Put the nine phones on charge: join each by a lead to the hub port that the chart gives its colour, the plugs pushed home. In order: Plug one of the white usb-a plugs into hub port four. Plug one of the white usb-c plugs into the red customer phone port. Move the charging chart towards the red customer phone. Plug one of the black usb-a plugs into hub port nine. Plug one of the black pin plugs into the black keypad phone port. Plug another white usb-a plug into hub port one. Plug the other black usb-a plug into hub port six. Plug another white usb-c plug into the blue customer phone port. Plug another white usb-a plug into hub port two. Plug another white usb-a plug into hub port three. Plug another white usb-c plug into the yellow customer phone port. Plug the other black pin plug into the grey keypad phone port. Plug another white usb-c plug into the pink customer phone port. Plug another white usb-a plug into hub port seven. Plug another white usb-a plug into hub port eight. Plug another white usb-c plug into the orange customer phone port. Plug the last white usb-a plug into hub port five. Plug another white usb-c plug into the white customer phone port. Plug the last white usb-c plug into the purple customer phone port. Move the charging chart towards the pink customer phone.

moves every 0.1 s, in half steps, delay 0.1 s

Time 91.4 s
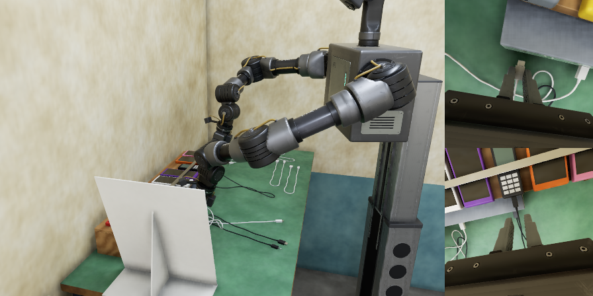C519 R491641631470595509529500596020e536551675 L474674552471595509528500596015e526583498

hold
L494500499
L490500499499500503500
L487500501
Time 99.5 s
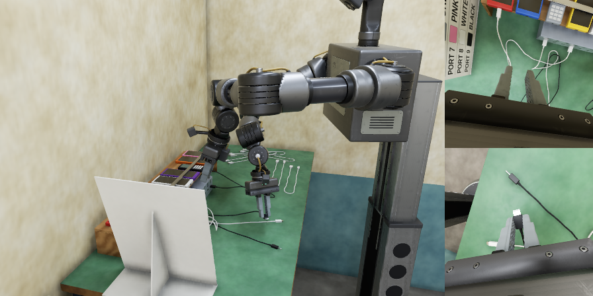C519 R533663543505595470402500482015e528580623 L485619522470595509528500596024e521539459

R426488577500592500500
R425488580500592500500
R427490583500592500500
R427490583500592500500
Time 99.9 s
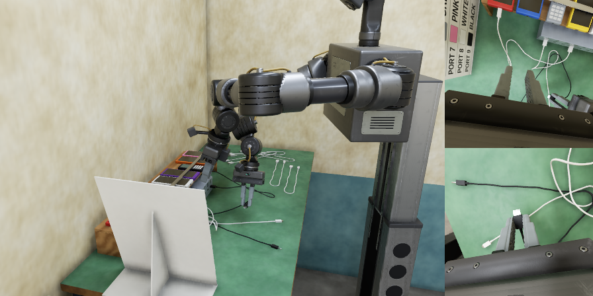C519 R518660560486595472411500546015e530581639 L485619522470595509528500596024e521538459

R428490585502592499500e504490537
R428488585502592499500e500486526
R428488585500592500500e500488519 L501500497
R430490584500592500500e499492510
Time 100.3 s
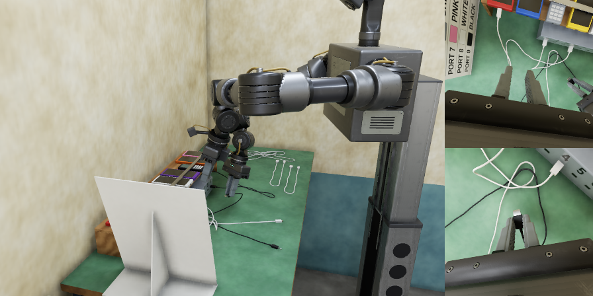C519 R503658577473595486457501590015e531580646 L485619522470595509528500596024e521539459

R431492586500592500500e497490502
R438506581500586500500
R446526572503576501500
R463550547503552501500
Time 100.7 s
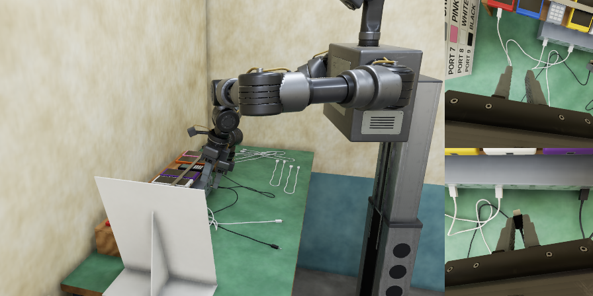C519 R489659593470595504517501599015e531579645 L485619522470595509528500596024e521538459

R480568524500526500500
R493570507500508500500
R498560501
R502536499
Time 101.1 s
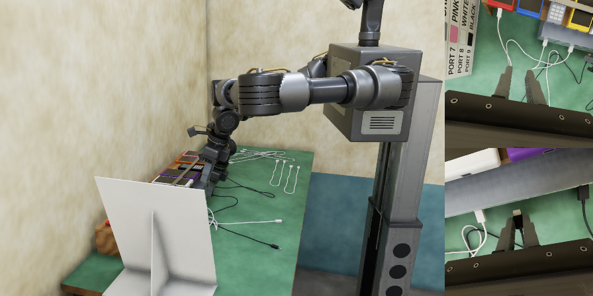C519 R486673596472595509529500596015e533586642 L485619521470595509528500596024e521538459

hold
hold
hold
hold
R495500503
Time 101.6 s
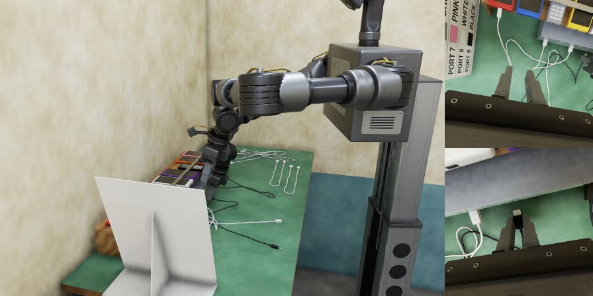C519 R486674596471595508528500596015e534587642 L485619521470595509528500596024e521538459

R491500508
R486500508
R487500506
R488498503
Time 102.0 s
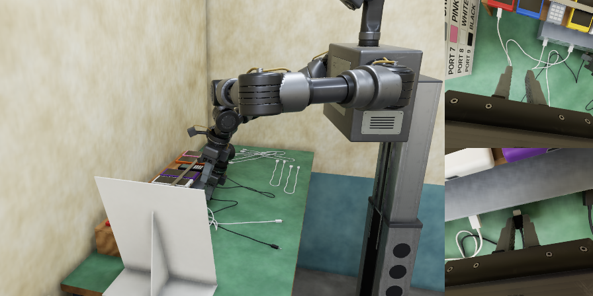C519 R484674598471595508528500596015e533586642 L485619521470595509528500596024e521538459

R486498504
R484498505
R484500505e494490494
R480500505499502503500
